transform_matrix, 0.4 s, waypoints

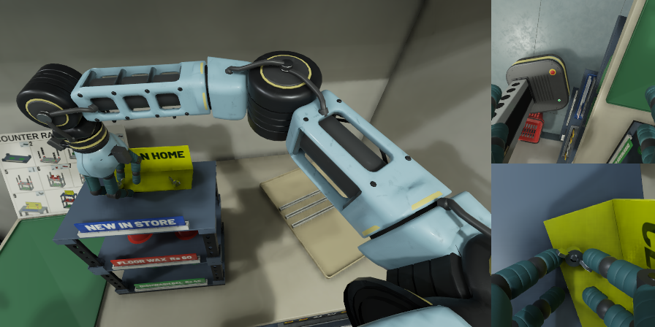R 530 11 1205, 12 -6 -99, 73 -67 13, 15, tips 19 -16 131, 19 16 131, -19 16 131, -19 -15 131. L 333 402 1121, -1 -9 -100, 99 -17 0, 112, tips 19 66 131, 19 -66 131, -19 -66 131, -19 66 131. Base. Head -32 44. Camera 123 -41 1576, 61 -38 -70, -53 -85 0
right matrix: 0.675 0.728 0.124 0.530 0.737 -0.673 -0.063 0.011 0.037 0.134 -0.990 1.205; gripper: 0.015; thumb: 0.019 -0.016 0.131; index: 0.019 0.016 0.131; middle: -0.019 0.016 0.131; ring: -0.019 -0.015 0.131
left matrix: 0.168 0.986 -0.014 0.333 0.982 -0.169 -0.089 0.402 -0.091 0.001 -0.996 1.121; gripper: 0.112; thumb: 0.019 0.066 0.131; index: 0.019 -0.066 0.131; middle: -0.019 -0.066 0.131; ring: -0.019 0.066 0.131
base: 0.000 0.000 0.000
head: -0.557 0.770

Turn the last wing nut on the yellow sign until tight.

right matrix: 0.973 -0.231 0.003 0.526 -0.231 -0.973 -0.003 0.029 0.004 0.002 -1.000 1.203; gripper: 0.017; index: 0.019 0.017 0.131; ring: -0.019 -0.016 0.131
left matrix: 0.168 0.986 -0.014 0.332 0.982 -0.169 -0.089 0.402 -0.090 0.001 -0.996 1.121; middle: -0.019 -0.067 0.131
